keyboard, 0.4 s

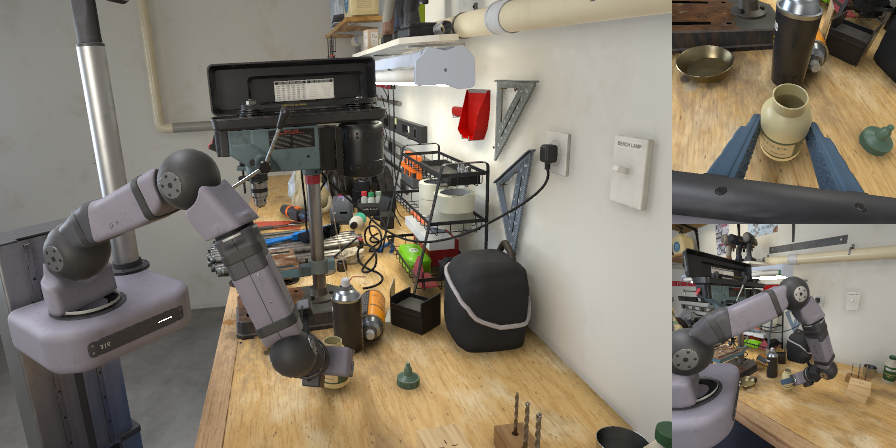R -35 551 933, 19 56 81, 98 0 -22, 57. Camera 1497, -1 27 96, 100 5 0

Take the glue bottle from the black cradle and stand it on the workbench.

> f6 x5
